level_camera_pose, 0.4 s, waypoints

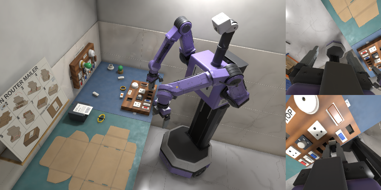R 148 1068 1205, 0 100 0, 65 0 76, 21. L 161 888 732, 0 100 0, -48 0 87, 94. Base. Camera 1162, 5 69 72, 100 -7 0
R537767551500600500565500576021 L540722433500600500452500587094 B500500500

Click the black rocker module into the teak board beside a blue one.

R537767552500600500527500596000
